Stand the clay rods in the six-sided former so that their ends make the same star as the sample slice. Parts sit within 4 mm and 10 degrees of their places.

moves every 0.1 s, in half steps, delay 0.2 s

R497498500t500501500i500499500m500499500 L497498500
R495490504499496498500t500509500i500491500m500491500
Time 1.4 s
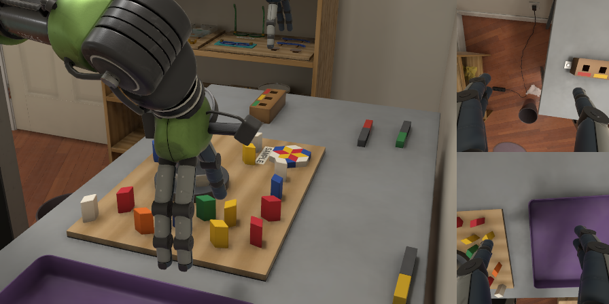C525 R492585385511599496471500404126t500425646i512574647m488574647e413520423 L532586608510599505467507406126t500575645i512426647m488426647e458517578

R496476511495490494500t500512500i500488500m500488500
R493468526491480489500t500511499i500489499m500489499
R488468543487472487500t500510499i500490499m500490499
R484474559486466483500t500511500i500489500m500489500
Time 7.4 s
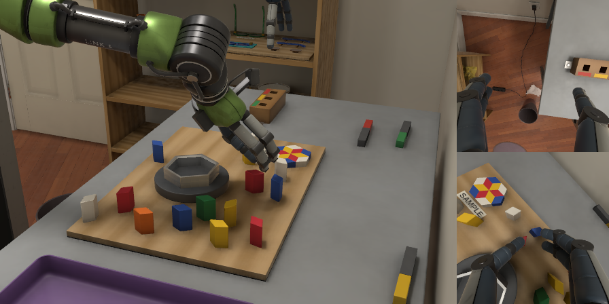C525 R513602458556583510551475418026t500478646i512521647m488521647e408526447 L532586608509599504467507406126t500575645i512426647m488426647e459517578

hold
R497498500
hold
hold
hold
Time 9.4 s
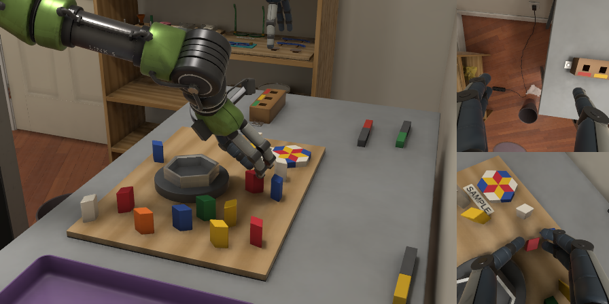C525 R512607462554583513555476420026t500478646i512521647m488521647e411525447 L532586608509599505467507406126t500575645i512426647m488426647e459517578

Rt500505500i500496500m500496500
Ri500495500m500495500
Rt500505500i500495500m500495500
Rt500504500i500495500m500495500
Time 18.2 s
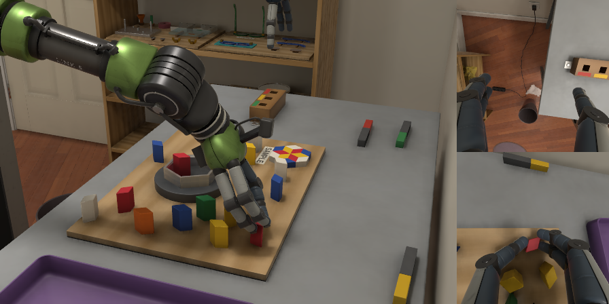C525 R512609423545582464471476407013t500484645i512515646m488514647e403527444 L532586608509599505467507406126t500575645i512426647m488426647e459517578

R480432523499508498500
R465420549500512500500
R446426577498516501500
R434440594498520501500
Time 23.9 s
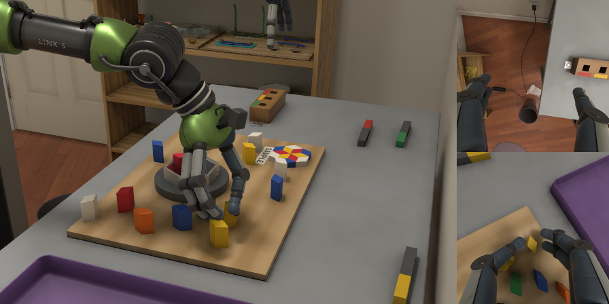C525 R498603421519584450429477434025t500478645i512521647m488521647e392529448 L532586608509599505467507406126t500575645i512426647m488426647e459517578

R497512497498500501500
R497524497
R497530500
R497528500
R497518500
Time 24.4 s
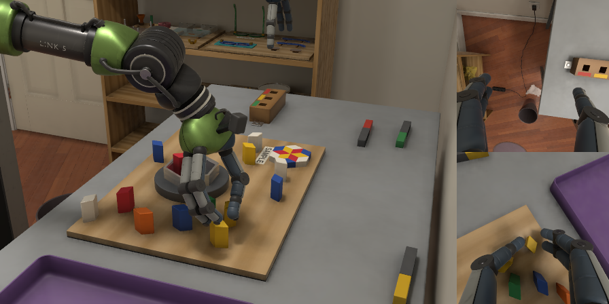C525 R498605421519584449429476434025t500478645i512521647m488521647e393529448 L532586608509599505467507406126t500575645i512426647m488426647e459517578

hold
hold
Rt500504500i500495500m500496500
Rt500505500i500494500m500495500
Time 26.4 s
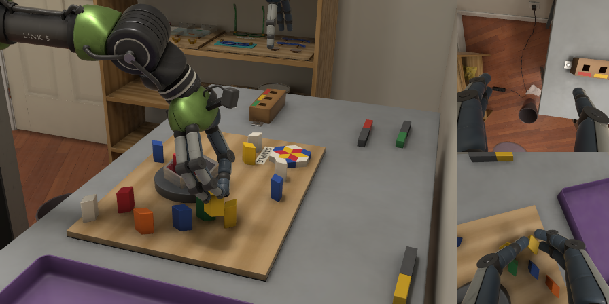C525 R496597426531584455447476419011t500485646i512511646m488515647e386530449 L532586608509599504467507406126t500575645i512426647m488426647e459517578

R474480551500454500500
R473484552501452502500
R471486554501452502500
R471488554500454500500
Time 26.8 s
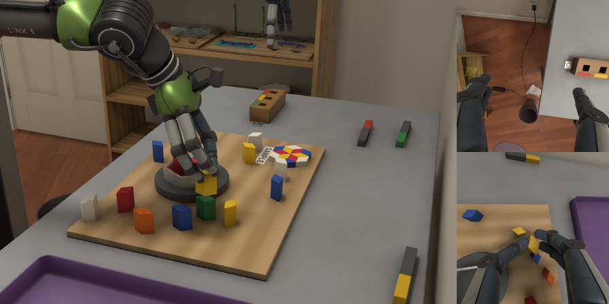C525 R493593434541584464470475408011t500485646i512511646m488515647e380530449 L532586608509599505467507406126t500575645i512426647m488426647e459517578

R471490554500454500500
R470494555500454500500
R470496555501454502500
R470498555501454502500t500501499
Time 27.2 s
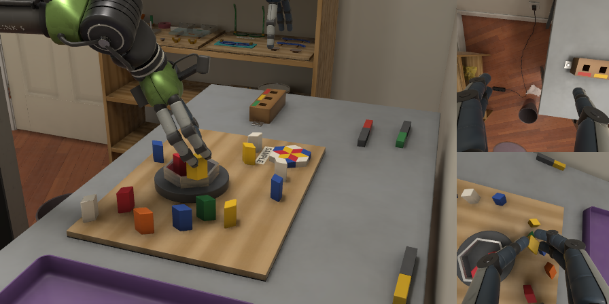C525 R489592444548584475494475403011t500485646i512511646m488515647e376530450 L532586608509599505467507406126t500575645i512426647m488426647e459517578

R470500555501454502500
R471502554500452500500
R471504554500454500500t500503499m500496499
R472508551500454500500i500499500
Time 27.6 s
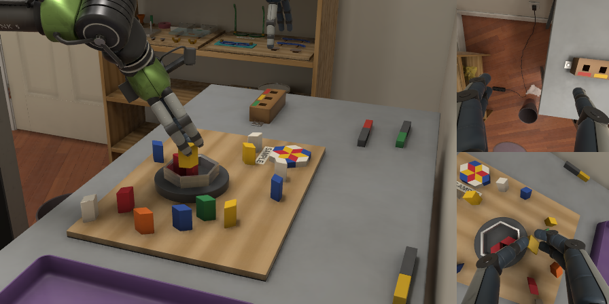C525 R484591453553584489519475405011t500485645i512511646m488515647e373530450 L532586608509599505467507406126t500575645i512426647m488426647e459517578

R473510547500456500500
R481508533500468500500
hold
R495502507
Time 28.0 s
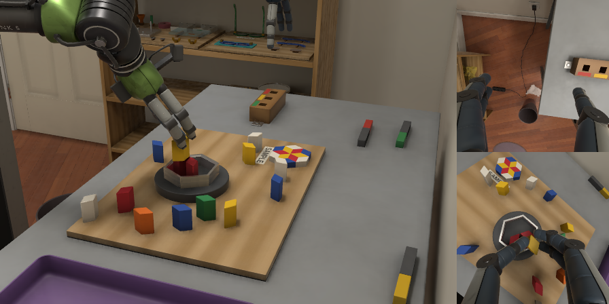C525 R481593461554584502542475413010t500486645i512510646m488515647e372530450 L532586608509599505467507406126t500575645i512426647m488426647e459517578

hold
hold
hold
R497502500
R498504501498500501500
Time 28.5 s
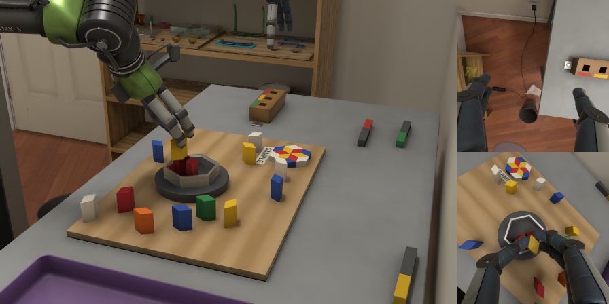C525 R480593463554584504547475415010t500486645i512510646m488515647e372530450 L532586608509599505467507406126t500575645i512426647m488426647e459517578

R498510501
R500516503
R501522504
R504524505
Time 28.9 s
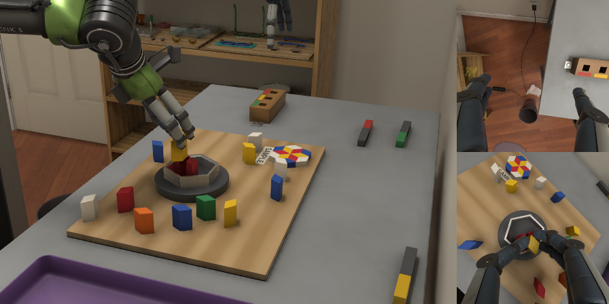C525 R480594463553585504547475415010t500486645i512510646m488515647e373530450 L532586608509599505467507406126t500575645i512426647m488426647e459517578

R503524503
R503522503
hold
R498508501
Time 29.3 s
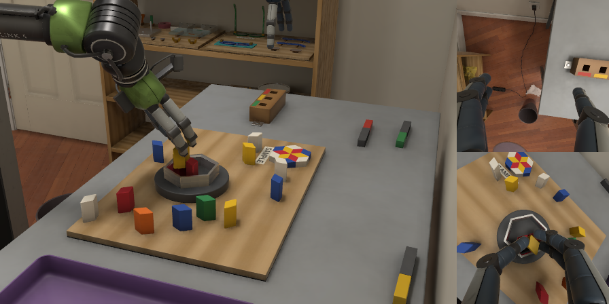C525 R481598464553585504547474415010t500486645i512510646m488515647e374530450 L532586608509599505467507406126t500575645i512426647m488426647e459517578

hold
hold
hold
Rt500501500m500497499
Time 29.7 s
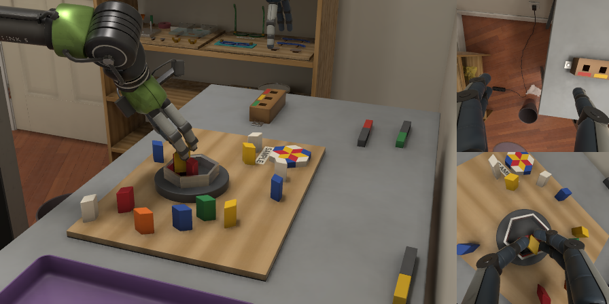C525 R481600465553585504547474415010t500486645i512510646m488515647e375530450 L532586608509599505467507406126t500575645i512426647m488426647e459517578

Rm500499500
Rt500499500i500501500m500501500
Rt500498500i500503500m500502500
Rt500496500i500504500m500504500
hold
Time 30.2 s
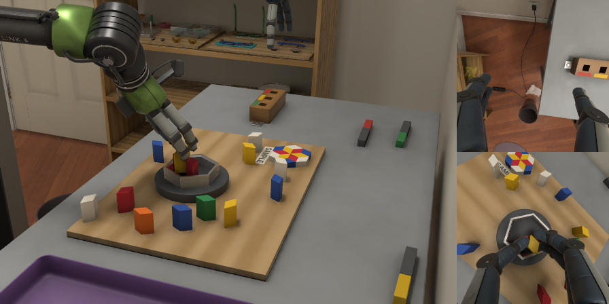C525 R481600465553585504547474415011t500485645i512510646m488516647e375530450 L532586608509599505467507406126t500575645i512426647m488426647e459517578

Rt500498500i500505500m500501500
hold
R497496497
R491484492
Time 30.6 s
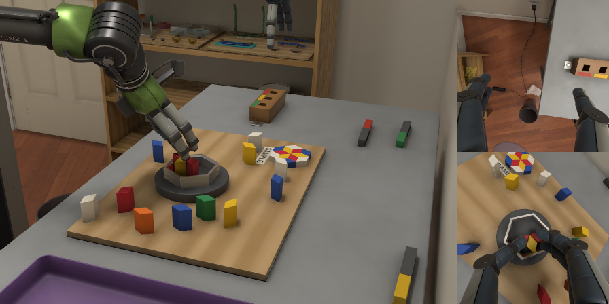C525 R481600465553585504547474415018t500482645i512514646m488519647e375530450 L532586608509599505467507406126t500575645i512426647m488426647e459517578

R481474482500498500500t500497500i500504501m500503500
R453476461501492502500
R428488439501490502500
R409504422503488503500i500502500m500501499
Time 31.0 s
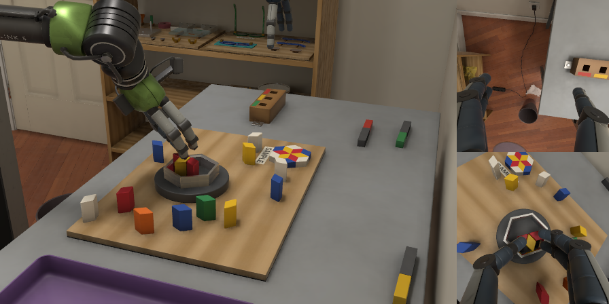C525 R481599464553585504547474415020t500481645i512517646m488519647e374530450 L532586608509599505467507406126t500575645i512426647m488426647e459517578

R404520418503488503500t500499500
R414532428501488502500
R432538444501492502500
R457530465
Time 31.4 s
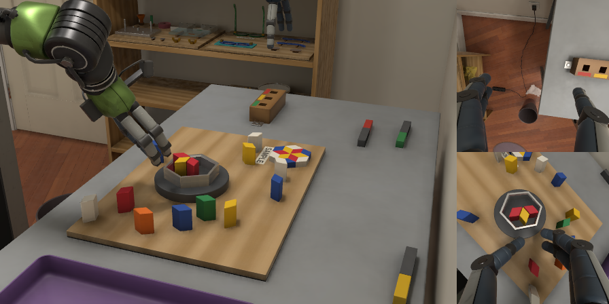C525 R468598453552585508553476418026t500478645i512521647m488521646e365529453 L532586608509599504467507406126t500575645i512426647m488426647e459517578

R475518482
R488508492498498501500
R495502497
hold
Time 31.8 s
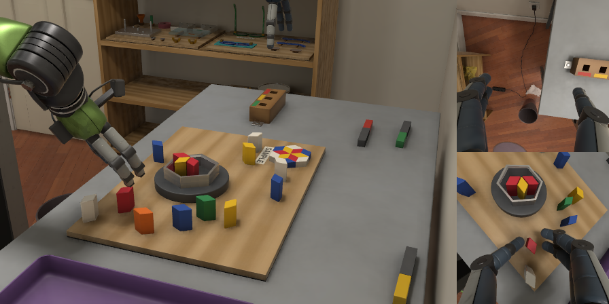C525 R460602447551585511555477420026t500478645i512521647m488521646e363529456 L532586608509599504467507406126t500575645i512426647m488426647e459517578

hold
R499510498
R499522498
R497530497
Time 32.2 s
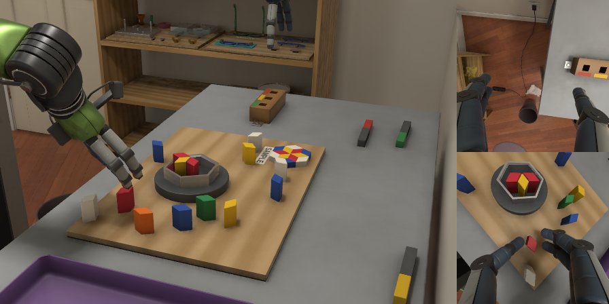C525 R459603446550586511556477421026t500478645i512521647m488521646e363529456 L532586608509599505467507406126t500575645i512426647m488426647e459517578

R496530498
R497520497
R497512500
hold
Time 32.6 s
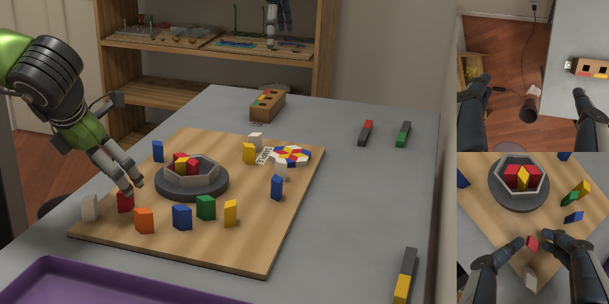C525 R459608446550586511556477421026t500478646i512521647m488521646e364529455 L532586608509599505467507406126t500575645i512426647m488426647e459517578

Rt500504500i500496500m500497500
Rt500505500i500495500m500496500
Rt500505500i500495500m500496500
Rt500505500i500495500m500496500
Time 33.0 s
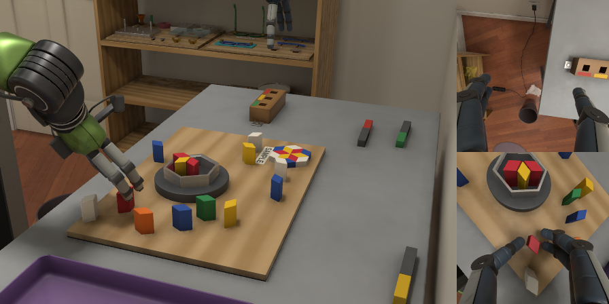C525 R459609446550586511556477421023t500480646i512519647m488520646e364529455 L532586608509599505467507406126t500575645i512426647m488426647e459517578

Ri500496500m500496500
Rm500496500
Rt500503499i500498499m500499500
hold
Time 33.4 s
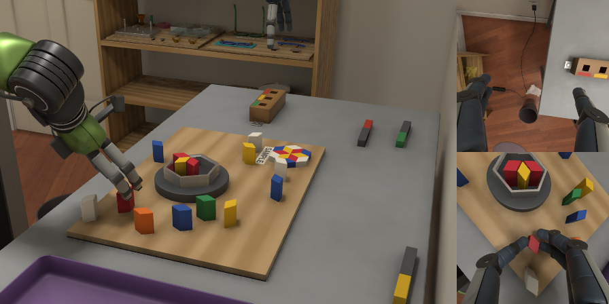C525 R459609446550586511556477421014t500485646i512514647m488516646e364529455 L532586608509599505467507406126t500575645i512426647m488426647e459517578

R499494498t500503499i500498499m500498499
R499476498m500497499
R500452500
R504420505502502499500
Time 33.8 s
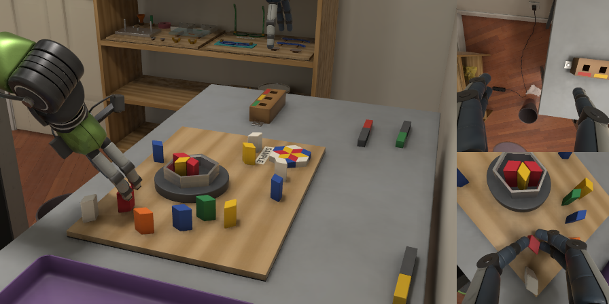C525 R459608446550586511556477421011t500486645i512512646m488516647e364529455 L532586608509599505467507406126t500575645i512426647m488426647e459517578

R513396513
R528384526500504500500
R545384541500506500500
R562396555500506500500
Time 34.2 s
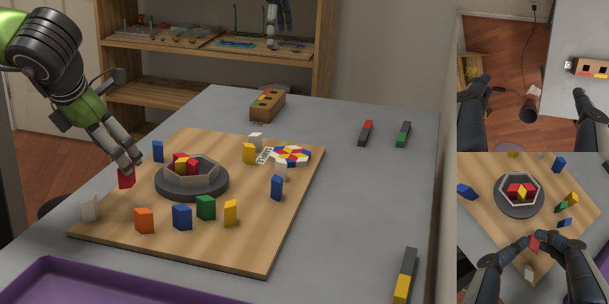C525 R460596447551585511555477420011t500486645i512512646m488516647e362528456 L532586608509599505467507406126t500575645i512426647m488426647e459517578

R577410567500506500500
R587428576500508500500
R593446581500508500500
R591470581500510500500
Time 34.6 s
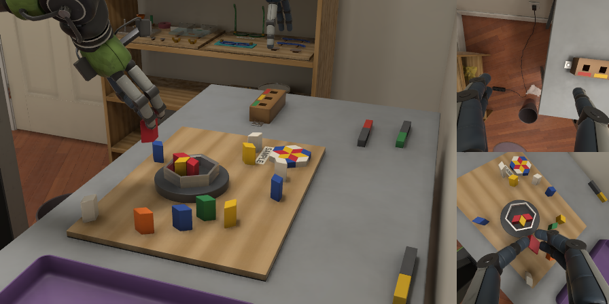C525 R471579456551586508553476418011t500486645i512512646m488516647e365529452 L532586608509599505467507406126t500575645i512426647m488426647e459517578

R580498574500508500500
R555544553
R528584529
R508602509
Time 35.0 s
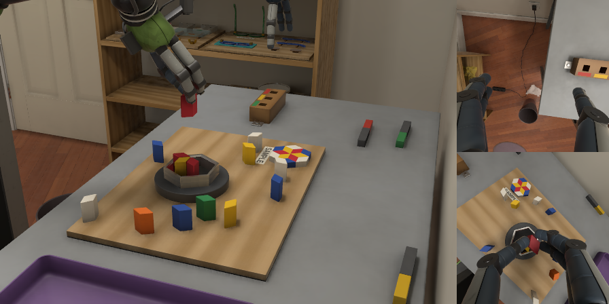C525 R484575467550586505549476416011t500486645i512512646m488516647e378530450 L532586608509599505467507406126t500575645i512426647m488426647e459517578

R500594500
R497564497
hold
R496512498
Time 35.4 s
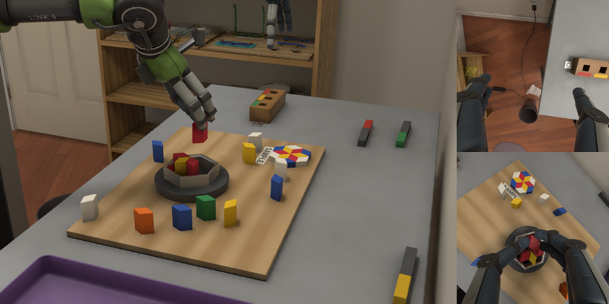C525 R488590471551586505548476416011t500486645i512512646m488516647e382530450 L532586608509599505467507406126t500575645i512426647m488426647e459517578

hold
hold
hold
R494502499496500498500
R494508499493500498500
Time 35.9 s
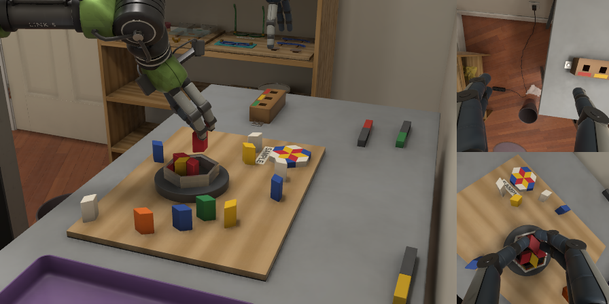C525 R488593471551586505548476416011t500486645i512512646m488516647e382530450 L532586608509599504467507406126t500575645i512426647m488426647e459517578

R494518499
R496526501496500498500
R496532501
R497534500
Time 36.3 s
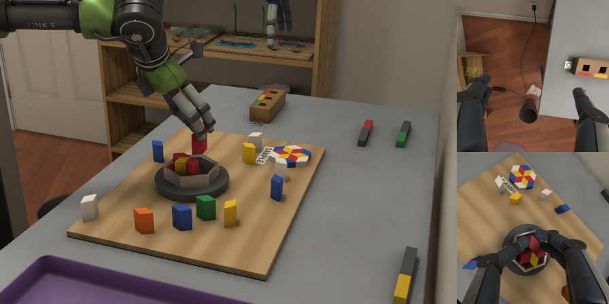C525 R488594470551586502548474416011t500486645i512512646m488516647e382530450 L532586608509599505467507406126t500575645i512426647m488426647e459517578

R496534498
R497534497
R497530500
R499522498
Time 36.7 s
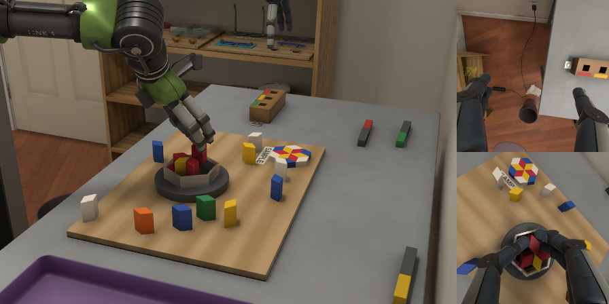C525 R488600471552586502548473416011t500486645i512512646m488516647e382530450 L532586608509599505467507406126t500575645i512426647m488426647e459517578

R497514500
hold
hold
hold
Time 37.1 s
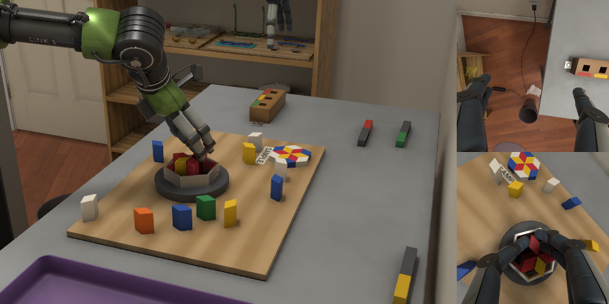C525 R488604471552586502548473416011t500486645i512512646m488516647e383530450 L532586608509599505467507406126t500575645i512426647m488426647e459517578

Rt500501500
Rt500501500m500499500
Rt500499500i500501500m500501500
Rt500497500i500503500m500502500
Rt500496500i500504500m500503500
R499498498
Rt500498500i500503500m500500499
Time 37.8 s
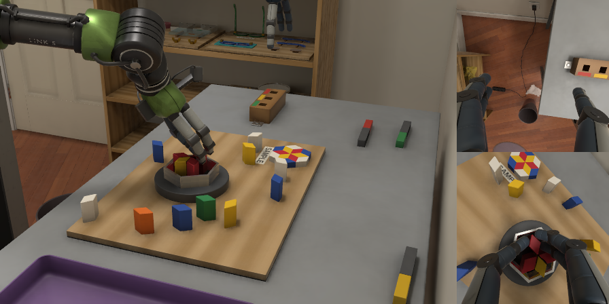C525 R488605471552586502548473416013t500485645i512512646m488518647e383530450 L532586608509599504467507406126t500575645i512426647m488426647e459517578

Rt500498500i500503501m500499500
R499496498
R500484500502504499500
R505470506502508499500t500497500i500504500m500502500
R522466521503518497500t500497500
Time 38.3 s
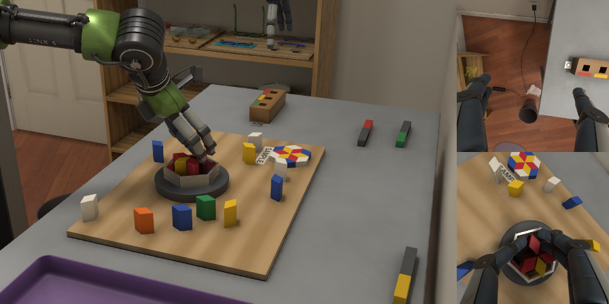C525 R488604471552586502548473416019t500481645i512517646m488519647e384530450 L532586608509599505467507406126t500575645i512426647m488426647e459517578

R540472537503528495500
R560482552505536493500
R570492562505540493500m500501500
R575500568505540493500
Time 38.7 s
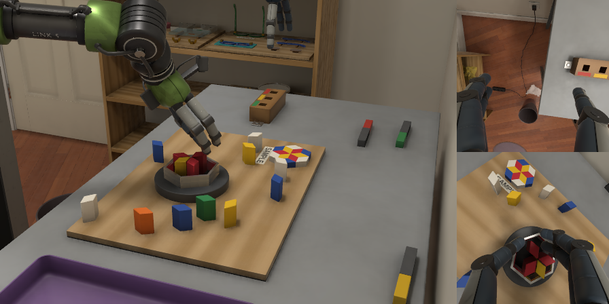C525 R491600473553585498540473413025t500479645i512520646m488520647e384530450 L532586608509599505467507406126t500575645i512426647m488426647e459517578

R575508568505540493500
R566516560504536492500
R553520550504528492500
R532516531503518495500
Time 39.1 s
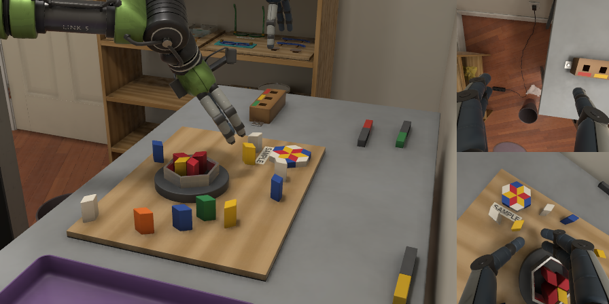C525 R503600483554583488519474405026t500478645i512521646m488521647e394529453 L532586608509599505467507406126t500575645i512426647m488426647e459517578

hold
R504502505
hold
hold
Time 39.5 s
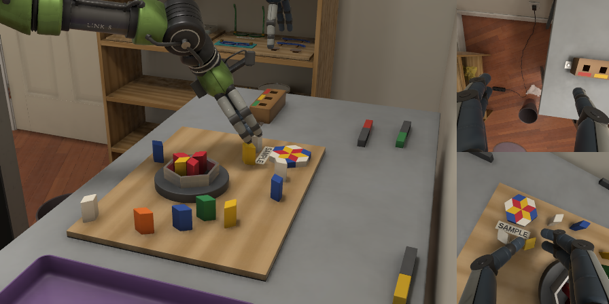C525 R510603489554582482506475403026t500478645i512521646m488521647e402527457 L532586608509599505467507406126t500575645i512426647m488426647e458517578

hold
Rm500499500
Rt500503499i500498499m500497499
Rt500502500i500498500m500498500
Rt500502500m500498500
R497500500t500501500i500499500m500499500
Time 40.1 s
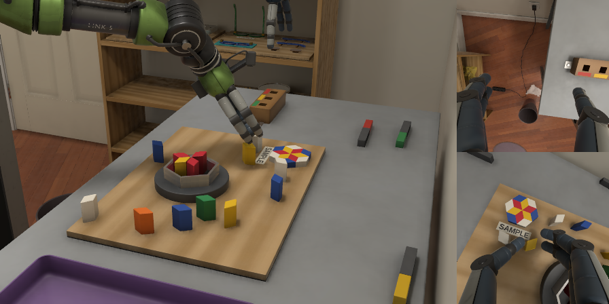C525 R511603489555582482506475403023t500479645i512520646m488520646e402527457 L532586608509599504467507406126t500575645i512426647m488426647e459517578

R497512500t500500501m500500501
R497522500t500499500m500501500
R499530498
R499528498i500500501
R499520498
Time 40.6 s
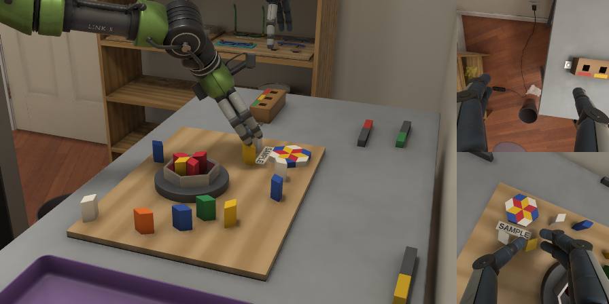C525 R510605489554582482506475403022t500480646i512519646m488519647e403527457 L532586608509599505467507406126t500575645i512426647m488426647e459517578

hold
hold
Rt500503500i500495499m500496500
Rt500504500i500494499m500495500
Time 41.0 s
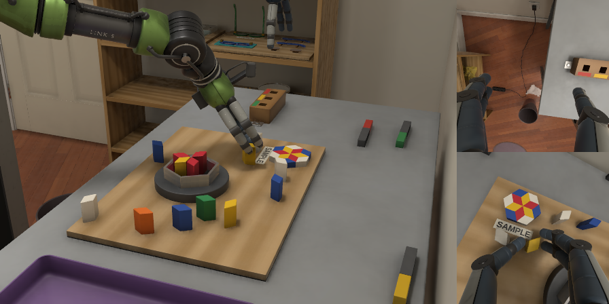C525 R511608489555582482506475403023t500480645i512519647m488520647e404526458 L532586608509599505467507406126t500575645i512426647m488426647e459517578

Rt500504500i500495500m500495500
Rt500504500m500496500
Rt500502499i500498499m500498499
Rm500498499
